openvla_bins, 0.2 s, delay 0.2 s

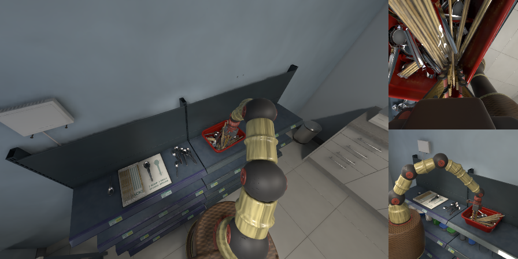R 260 117 1063, -9 75 66, 77 47 -43, 5. Base. Camera 957, 0 -66 -75

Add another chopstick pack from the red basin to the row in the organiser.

131 120 114 131 137 136 1 128 128 128
